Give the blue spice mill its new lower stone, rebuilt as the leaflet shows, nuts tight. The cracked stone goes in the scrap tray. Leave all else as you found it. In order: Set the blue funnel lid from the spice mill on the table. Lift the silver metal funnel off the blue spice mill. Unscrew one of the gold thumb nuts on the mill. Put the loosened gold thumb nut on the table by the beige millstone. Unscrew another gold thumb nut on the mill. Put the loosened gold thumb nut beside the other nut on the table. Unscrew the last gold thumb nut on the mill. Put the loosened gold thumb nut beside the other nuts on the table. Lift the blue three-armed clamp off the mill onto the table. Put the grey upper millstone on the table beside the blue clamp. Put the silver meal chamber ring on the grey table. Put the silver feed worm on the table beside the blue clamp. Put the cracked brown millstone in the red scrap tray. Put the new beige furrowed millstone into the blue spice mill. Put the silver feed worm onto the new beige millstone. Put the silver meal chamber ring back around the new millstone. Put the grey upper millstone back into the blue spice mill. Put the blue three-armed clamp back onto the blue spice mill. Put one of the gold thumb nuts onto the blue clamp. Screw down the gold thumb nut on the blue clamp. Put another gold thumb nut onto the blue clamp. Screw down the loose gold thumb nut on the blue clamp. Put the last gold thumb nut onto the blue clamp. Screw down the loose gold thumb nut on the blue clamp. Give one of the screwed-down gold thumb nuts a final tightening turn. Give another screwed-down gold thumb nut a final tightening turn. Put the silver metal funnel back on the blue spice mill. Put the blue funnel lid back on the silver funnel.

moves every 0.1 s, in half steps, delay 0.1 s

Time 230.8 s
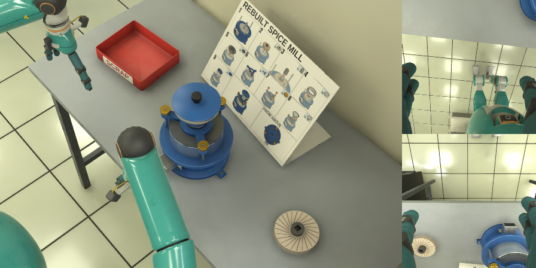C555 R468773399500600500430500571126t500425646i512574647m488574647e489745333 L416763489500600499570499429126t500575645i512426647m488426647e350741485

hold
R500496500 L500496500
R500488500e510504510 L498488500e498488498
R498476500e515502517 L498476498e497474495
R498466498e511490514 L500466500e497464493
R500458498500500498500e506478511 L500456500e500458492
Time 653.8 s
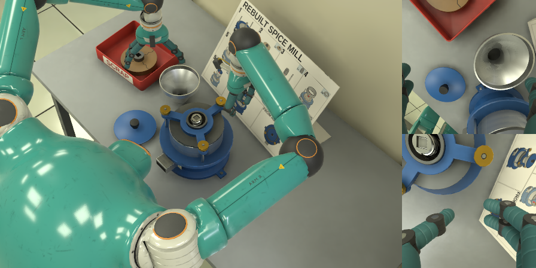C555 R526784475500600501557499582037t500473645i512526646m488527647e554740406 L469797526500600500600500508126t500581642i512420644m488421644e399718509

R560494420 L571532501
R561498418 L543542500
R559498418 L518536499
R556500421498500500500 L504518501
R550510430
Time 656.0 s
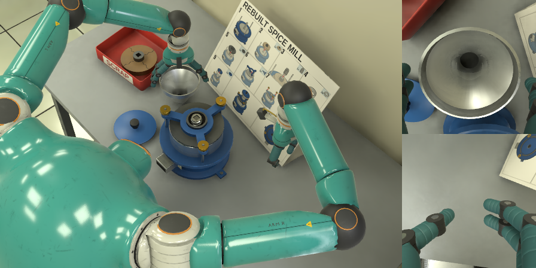C555 R550789441500600500557500582037t500473645i512526646m488527647e567741369 L485818526500600500600500508126t500581642i512420644m488421644e417732508

hold
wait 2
Lt500494503i500506503m500505503
hold
Lm500505503
Lt500497501i500505501m500506501
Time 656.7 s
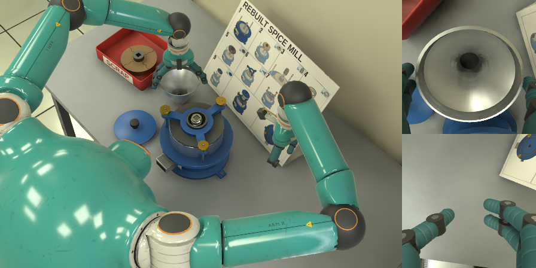C555 R550789441500600500557500582037t500473645i512526646m488527647e567741369 L485819526500600500600500508126t500576645i512425646m488424646e417732508

Li500505500m500506500
Lt500498500i500505500m500505500
Lt500497500i500505500m500505500
Lt500495500i500505500m500505500
Li500505500m500505500
Lt500496500i500501500m500499500
Lt500495502i500504501m500504501
Lt500488504i500510503m500510503
Lt500482504i500516503m500516503
hold
L500494500t500482503i500516502m500515502
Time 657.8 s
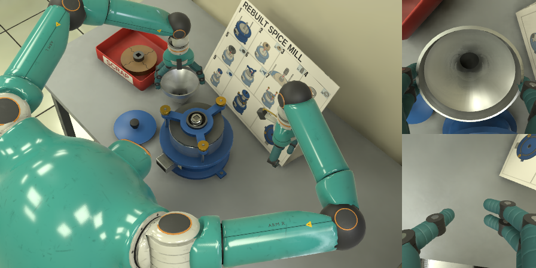C555 R550789441500600500557500582037t500473645i512526646m488527647e567741369 L485819526500600500600500508117t500568646i512435647m488435647e417732508

L500484500
L502464500e498474498
L501442496500502500500
L502422488500506500500
L506408481500510500500
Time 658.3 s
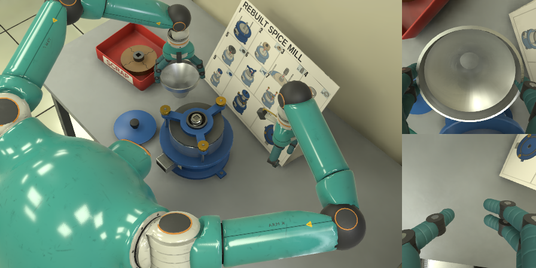C555 R551789441500600500557500582037t500473645i512526646m488527647e567742369 L485809525500600500600500506116t500568646i512435647m488435647e416728508

L507404473500512500500
L508404467500514502500
L511406465500514502500
L509406463500516500500
L511414453500520500500e499454482
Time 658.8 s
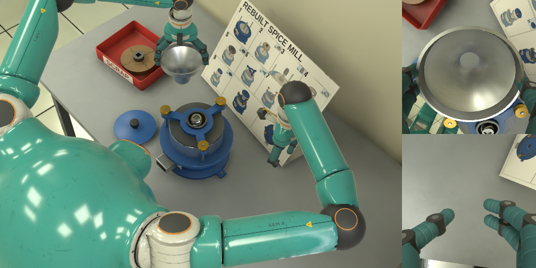C555 R551789441500600500557500582037t500473645i512526646m488527647e567741369 L487783516500600500600500493116t500568646i512435647m488435647e414714505

L516426438500526502500e510460480
L521444425500530502500e516466479
L522464417498532500500
L523480413498534500500
L523494411500534500500
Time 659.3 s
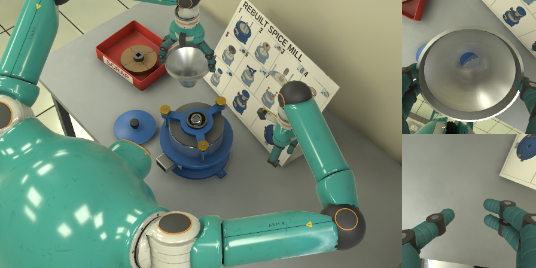C555 R551789441500600500557500582037t500473645i512526646m488527647e567741369 L491767499500600500595500470116t500568646i512435647m488435647e416704500

L523504413500534500500
L523516415500534500500
L516530438500524500500
L508542469498512500500
L502536492
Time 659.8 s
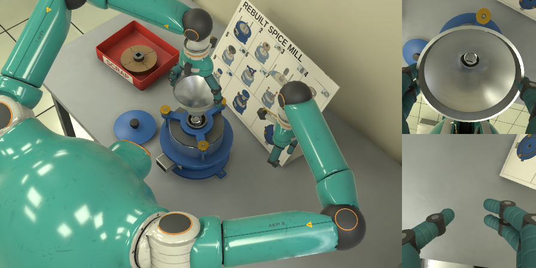C555 R551789441500600500557500582037t500473645i512526646m488527647e567741369 L497772476500600501581500442116t500568646i512435647m488435647e425704496

L500518500e502502500
hold
hold
hold
L498500500
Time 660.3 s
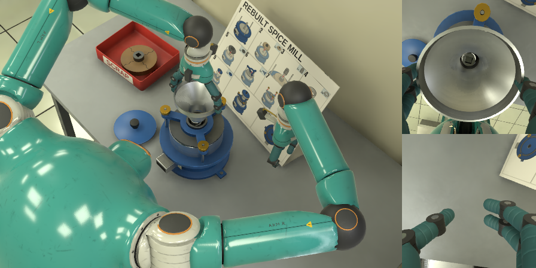C555 R550789441500600500557500582037t500473645i512526646m488527647e567741369 L498775476500600500581500442116t500568646i512435647m488435647e426705496

L496504499
L498508500
L498508500
L500508500
L500508500
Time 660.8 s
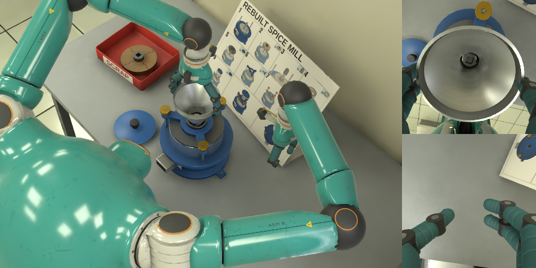C555 R551789441500600500557500582037t500473645i512526646m488527647e567742369 L497777476500600500581500442116t500568646i512435647m488435647e426706497

L500508500
L500508500
L500508500
L500508500
L500508500
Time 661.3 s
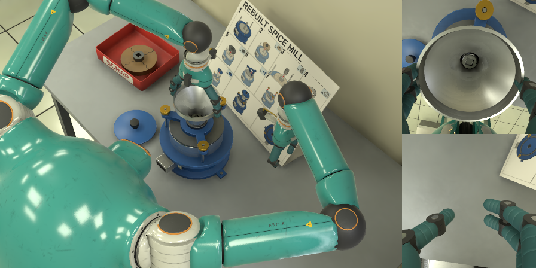C555 R551789441500600500557500582037t500473645i512526646m488527647e567742369 L497780476500600500581500442116t500568646i512435647m488435647e426707497

L500510500
L498510500
L498508500
L500506500
hold
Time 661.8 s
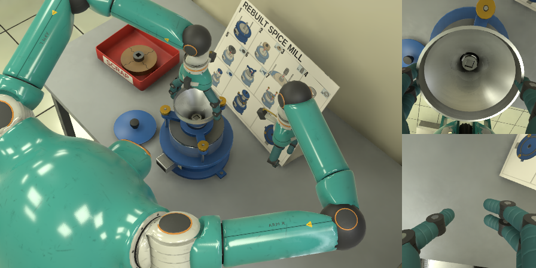C555 R551789441500600500557500582037t500473645i512526646m488527647e567742369 L497782476500600500581500442116t500568646i512435647m488435647e426708498

hold
hold
L500498500
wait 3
L500500500t500485503i500514502m500513502
Lt500494501i500506501m500505501
Lt500501500i500499500m500499500
Lt500502500i500498500m500498500
Lt500503500i500497500m500497500
Lt500503500i500496500m500496500
Lt500509497i500490498m500490498
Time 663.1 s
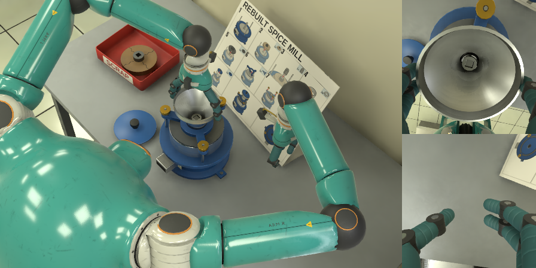C555 R551789441500600500557500582037t500473645i512526646m488527647e567741369 L497783476500600500581500442123t500572645i512432646m488432646e427709498

Li500489497m500490497
hold
hold
Lm500498499
hold
hold
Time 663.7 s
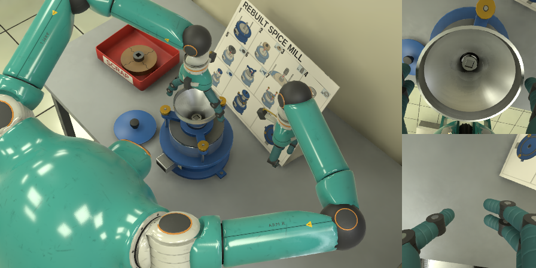C555 R550789441500600500557500582037t500473645i512526646m488527647e567742369 L497783476500600500581500442126t500580642i512420643m488421643e427709498

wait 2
L500486500
L500468500
L500460500
L500462500
L500474500
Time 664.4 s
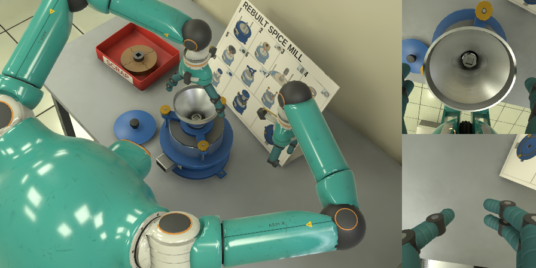C555 R550789441500600500557500582037t500473645i512526646m488527647e567741369 L497778476500600500581500442126t500580642i512420643m488421643e426706497

hold
hold
L475496512t500495503i500502502m500501501
L446492524t500487503i500511503m500509503
L422488534t500487503i500513503m500510503
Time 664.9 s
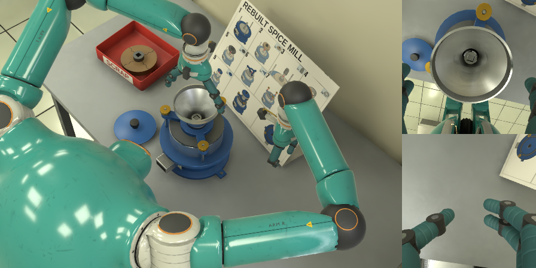C555 R551790441500600500557500582037t500473645i512526646m488527647e567742369 L495773477500600500581500442126t500580643i512420644m488421643e423705497

L411488540i500512502m500510502e410488521
L407488541500500502500t500498500i500512500m500512501
L405492541i500512500m500513501
L406496543t500493500i500512500m500512500
L408508541t500492500i500512500m500512500
